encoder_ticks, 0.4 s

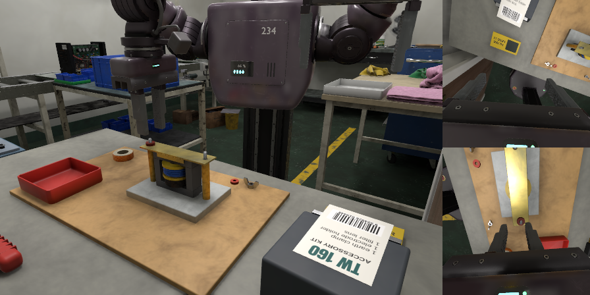R joints 135 24 -121 102 -72 37 85, 473 -109 132, -1 0 -100, 97 -23 -1, 32. L joints 160 28 -139 100 -78 55 142, 452 211 250, 0 0 -100, 0 -100 0, 110. Torso joints 573. Base. Camera 916 186 288, -88 -32 -36, -34 94 -1
3580,2321,666,3204,1233,2472,3018,32,3864,2364,472,3190,1164,2675,3662,110,573,0,0,2048

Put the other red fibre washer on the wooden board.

3546,2314,657,3191,1251,2441,3019,32,3865,2365,472,3192,1164,2675,3662,110,573,0,0,2048
